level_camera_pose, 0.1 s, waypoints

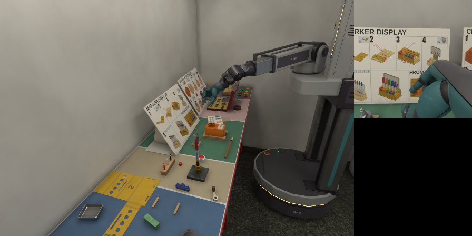R 130 413 1025, -39 81 -44, -74 0 67, 9, tips 16 28 122, 15 67 123, 6 36 87, -9 31 78, -18 32 70. Base. Camera 1413, -4 43 90, 100 9 0
R533603506461581456426500567009t500500500i500500500m500500500r500500500l500500500 B500500500

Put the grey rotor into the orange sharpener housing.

R530608500458580457428500570009i500501500r500500498
